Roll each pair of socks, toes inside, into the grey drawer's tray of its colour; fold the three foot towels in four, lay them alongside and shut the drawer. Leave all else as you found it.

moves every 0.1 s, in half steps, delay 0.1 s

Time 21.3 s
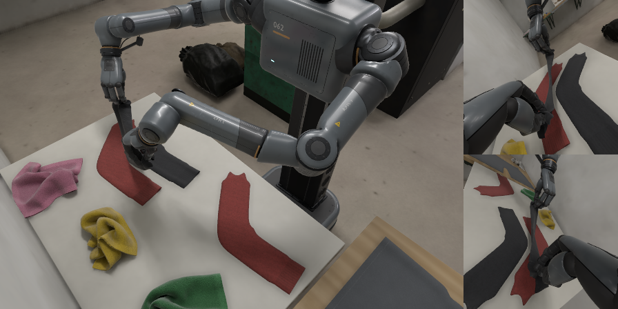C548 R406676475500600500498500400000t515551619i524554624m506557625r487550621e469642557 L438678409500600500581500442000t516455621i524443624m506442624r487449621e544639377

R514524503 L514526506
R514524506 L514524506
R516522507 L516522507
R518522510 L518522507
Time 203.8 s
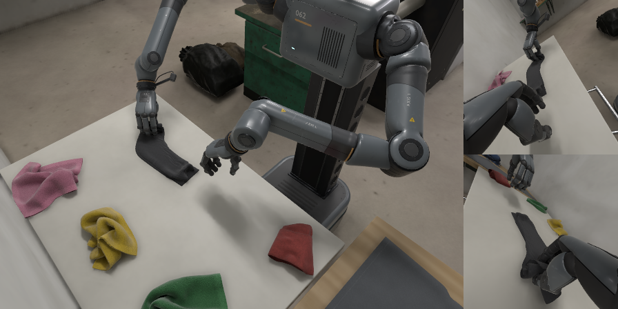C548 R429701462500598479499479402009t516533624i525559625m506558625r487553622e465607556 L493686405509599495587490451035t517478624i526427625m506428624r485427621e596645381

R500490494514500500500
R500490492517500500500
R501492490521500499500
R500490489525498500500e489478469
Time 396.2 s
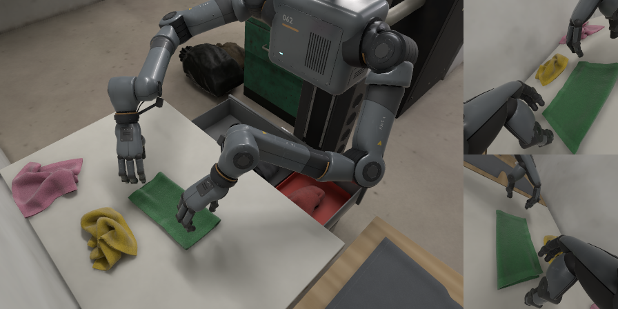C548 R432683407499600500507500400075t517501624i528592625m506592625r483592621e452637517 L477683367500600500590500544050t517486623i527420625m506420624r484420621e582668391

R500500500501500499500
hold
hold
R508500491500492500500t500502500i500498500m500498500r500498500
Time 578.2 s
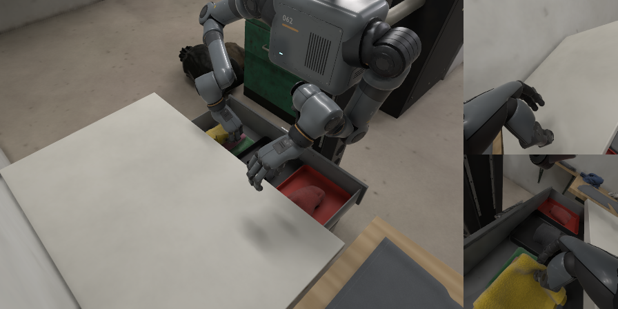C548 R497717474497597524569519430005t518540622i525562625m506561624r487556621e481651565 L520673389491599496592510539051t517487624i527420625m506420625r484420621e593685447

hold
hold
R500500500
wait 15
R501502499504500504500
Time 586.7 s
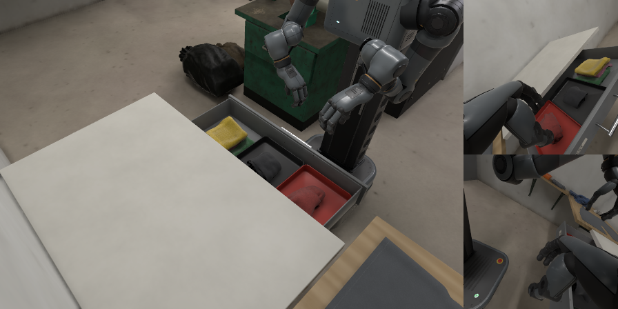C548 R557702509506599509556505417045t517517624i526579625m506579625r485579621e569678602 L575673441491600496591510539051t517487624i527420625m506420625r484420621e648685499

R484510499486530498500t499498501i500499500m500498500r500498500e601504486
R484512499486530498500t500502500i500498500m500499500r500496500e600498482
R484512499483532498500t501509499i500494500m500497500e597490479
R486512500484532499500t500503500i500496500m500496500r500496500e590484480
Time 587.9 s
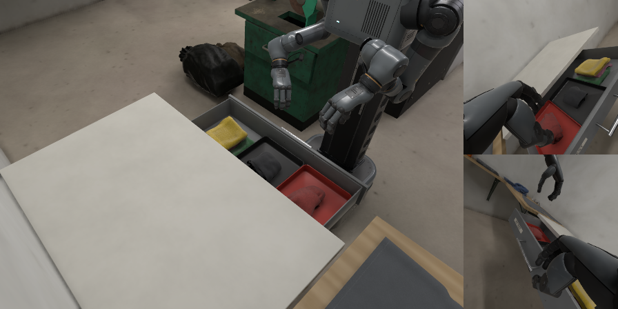C548 R548710507502595470494470405018t517532622i525565624m506568624r486567621e612669603 L575673441491600496591510539051t517487624i527420625m506420625r484420621e648685499

R492520500480530506500t500500501m500496501r500497500e518470528
R492522500482530508500t501504499i500497499m500499500r500496500e512472528
R493522499482530508500t500501500i500497500m500498500r500499500e512478519
R491522497480530509500t500502500i500498500m500498500r500497500e513484510
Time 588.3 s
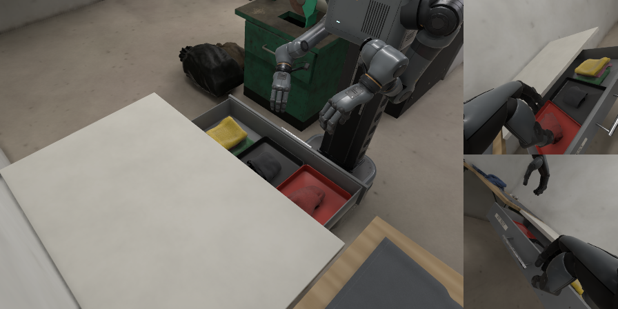C548 R546714506490590458474456414017t517530624i525563625m506564625r486563621e616663609 L575673441491599496591510539051t517487624i527420625m506420625r484420621e648685499

R491522497482530510500t500506499i500497499m500497499e511490503
R493520496485530510500t500501500i500498500m500498500e511494497
R493518496485526510500i500499500r500497500e514498488
R493516496486524512500t500504499i500497500m500499500r500497500
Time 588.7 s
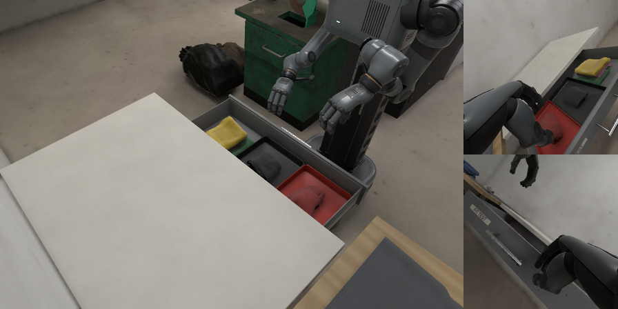C548 R544719506474583450460444428010t517535623i525560624m506562624r486561621e619660610 L575673441491599496591510539051t517487624i527420625m506420625r484420621e648685499

R490516496489522509500t500500501i500499500m500498500r500499500
R491514495490518507500t500503500i500496500m500495500r500496500e504510482
R491510495493514507500t500502501i500496500r500496500e504510482
R493508493495510506500t500504500m500495500r500495500
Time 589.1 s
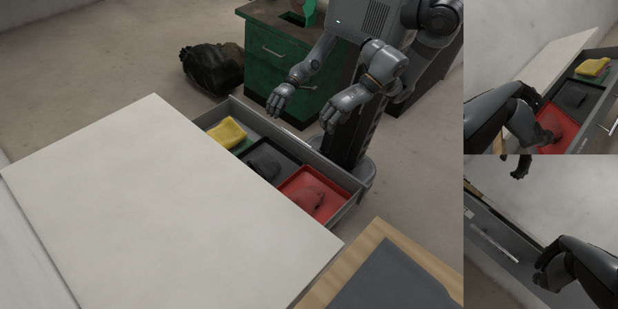C548 R541722505460576448453435440008t517535623i525558624m506560624r486558621e621661607 L575673441491599496591510539051t517487624i527420625m506420625r484420621e648685499

R491508492497508503500t500504500i500495500m500495500r500495500
R490506490497508503500t500504500m500495500
R488506492497506503500i500499500m500499500
R487504490497506503500t501508497i500496498m500498499
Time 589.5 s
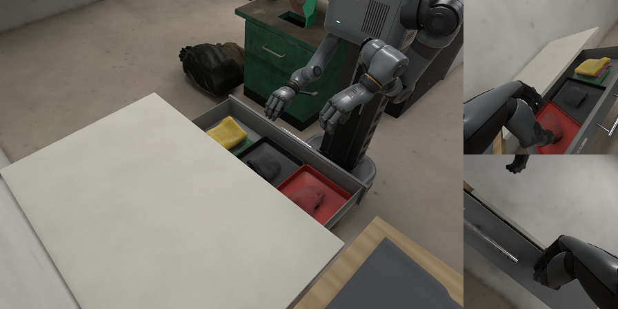C548 R539724503454573449452431446000t517539624i524553625m506554625r487552621e621663603 L575673441491599496591510539051t517487624i527420625m506420625r484420621e648685499

R488504489497506503500t502517493i499490496m500495497
R490504490497504503500t502518493i499489496
R490504490499504501500t501509497i499494498m500498499
R490502490499504501500t501500500i500498499m500501500
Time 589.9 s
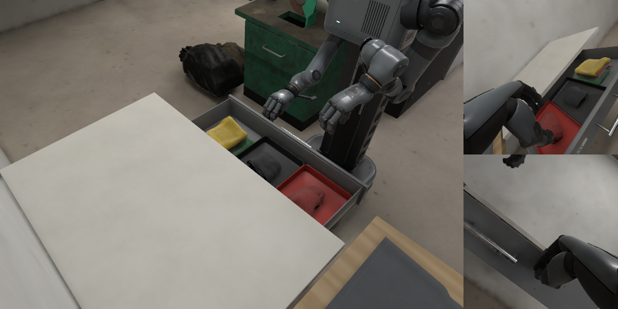C548 R536725501451571449451429449000t516544622i524552625m506551623r487551621e620666600 L575673441491599496591510539051t517487624i527420625m506420625r484420621e648685499

R493500493t501500500m500501501
R496502496i500498499
Rt500501499m500499500
Rm500499500
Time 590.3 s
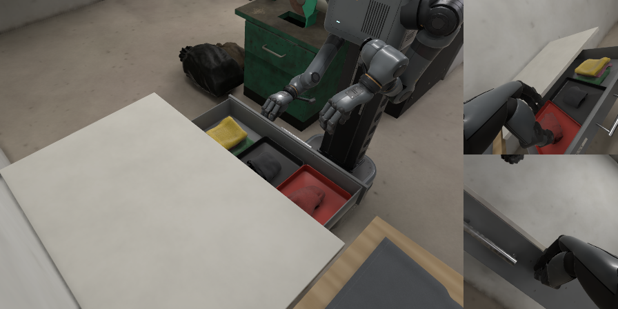C548 R535725499449570450451428451000t517542623i524553624m506553624r487551621e620667598 L575673441491599496591510539051t517487624i527420625m506420625r484420621e648685499

hold
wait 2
Re490502510
R499500501500502500500t501503500e479504522
Re472504526
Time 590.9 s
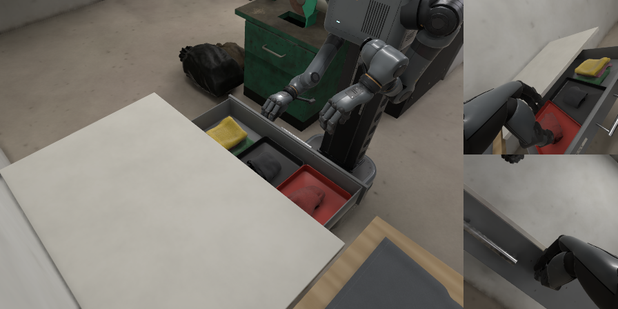C548 R535725499449570450451428451000t516541622i524553624m506552624r487551621e619667598 L575673441491599496591510539051t517487624i527420625m506420625r484420621e648685499

R500500500e468504528
Re464504529
Re458506532
R500500500e450506535
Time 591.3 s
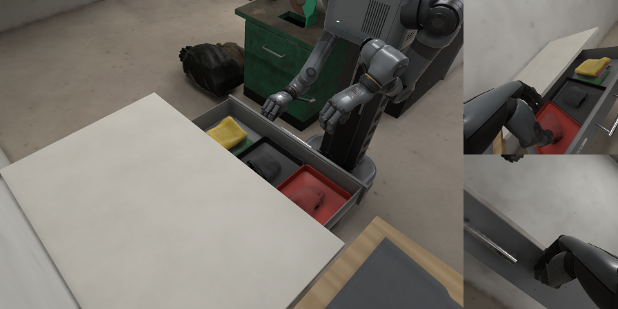C548 R535725499449570450450428451000t517542623i524553624m506552624r487551621e612668604 L575673441491599496591510539051t517487624i527420625m506420625r484420621e648685499

Re453504530
R497500497
R494500495
R493500493
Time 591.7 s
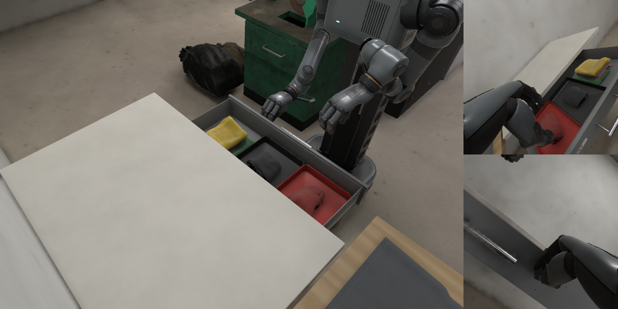C548 R534725499449569450451428451000t517542623i524553624m506552624r487551621e604669610 L575673441491599496591510539051t517487624i527420625m506420625r484420621e648685499

R491500492
R491502492
R488502489
R483502486
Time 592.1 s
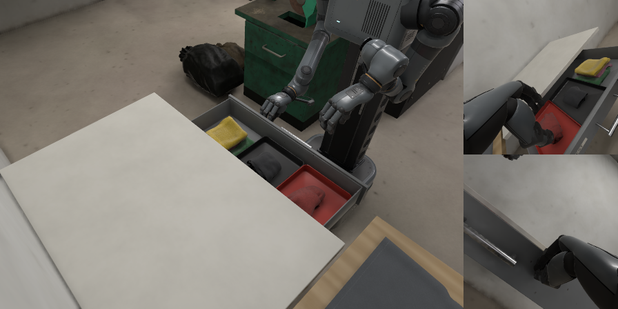C548 R533725498449569450451428451000t517541623i524553624m506549623r487551621e604670608 L575673441491599496591510539051t517487624i527420625m506420625r484420621e648685499

R480502484e498510484
R480502484e491512486
R480502484e488512486
R478502482e488512486
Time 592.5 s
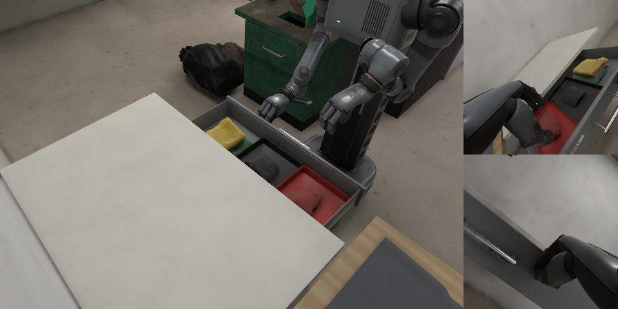C548 R530725495448569450451428451000t517541623i524553624m506548623r487551621e603672606 L576673441491599496591510539051t517487624i527420625m506420625r484420621e648685499

R477502481e485514486
R477504481i500497499e483514486
R478504479e481514485
R477504478e480512486
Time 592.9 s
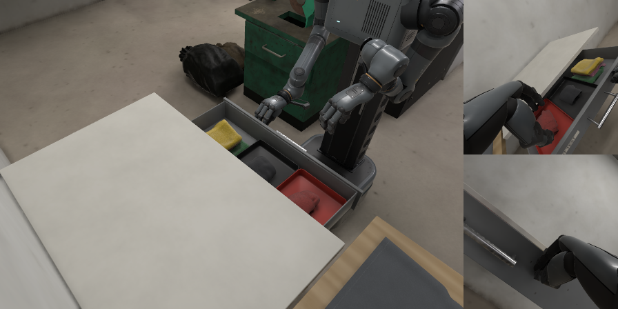C548 R527724492448569449451428452000t517541623i524553624m506548623r487551621e600674604 L576673441491599496591510539051t517487624i527420625m506420625r484420621e648685499

R475504479e477514487
R474502478501498499500e473514488
R474504478e470512488
R475504477e467512488
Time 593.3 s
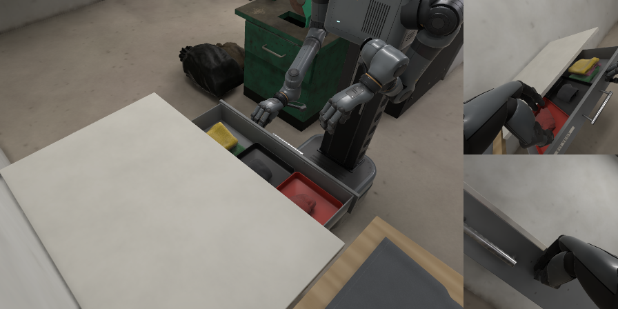C548 R523724488448569449451428451000t517541623i524552624m506548623r487551621e595677601 L576673441491599496591510539051t517487624i527420625m506420625r484420621e648685499

R475504477e467512488
R474504478
R472504477
R472504477
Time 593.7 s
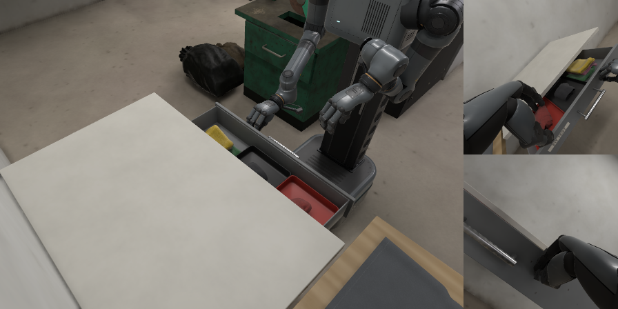C548 R519724484449569449451428451000t517541623i524552624m506548623r487551621e590679599 L575673441491599496591510539051t517487624i527420625m506420625r484420621e648685499

R472504477501500499500
R472504477t501503499m500504502
R475504479
hold
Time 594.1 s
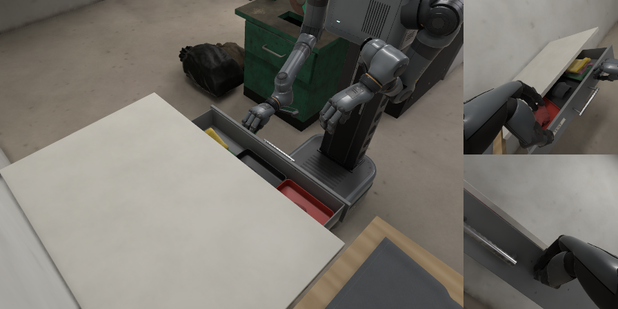C548 R514724480449569450451428451000t517541623i524552624m506548623r487551621e585681596 L576673441491599496591510539051t517487624i527420625m506420625r484420621e648685499

Rt500503499i500498500
hold
Rm500504501
hold
R491504492
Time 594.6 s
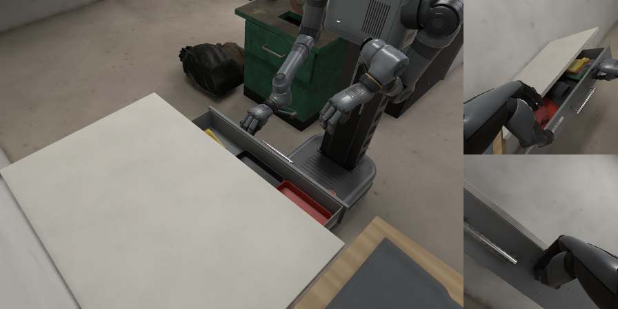C548 R513724479449569449451428451000t517541623i524552625m506548623r487551621e584681595 L575673441491599496591510539051t517487624i527420625m506420625r484420621e648685499

R483504484
R474504478m500504502
R471504475i500498499
R472504477
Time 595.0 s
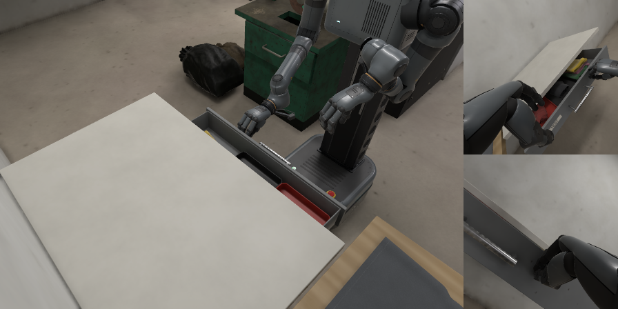C548 R510724476449569449451428451000t517540623i524552625m506548622r487551621e581682593 L576673441491599496591510539051t517487624i527420625m506420625r484420621e648685499

R472504477
R472504477
R472504477
R474504478
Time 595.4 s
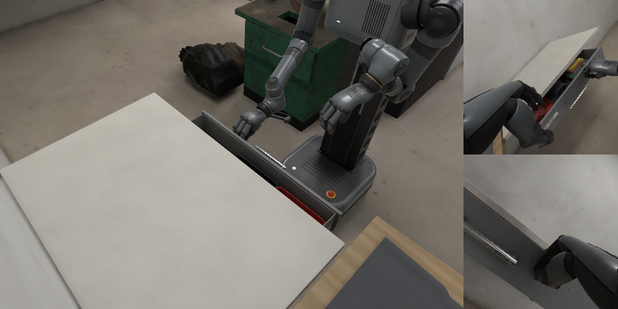C548 R505724472449569449451428451000t517540623i524552625m506548622r487551621e576683589 L576673441491599496591510539051t517487624i527420625m506420625r484420621e648685499

R474504478
R474504478
R475504477
R477504478
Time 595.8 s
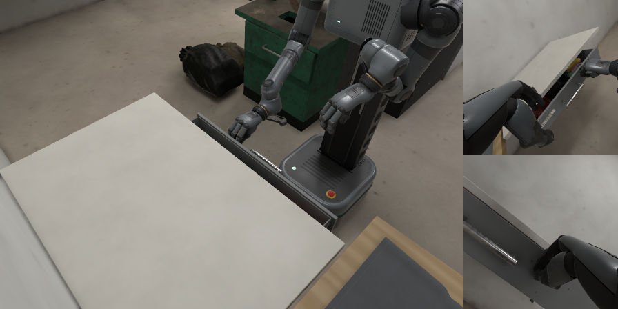C548 R501724468449569449451428451000t517540623i524552625m506548622r487551621e572684585 L576673441491599496591510539051t517487624i527420625m506420625r484420621e648685499

R477504478
R477504481
R477504481
R478504482
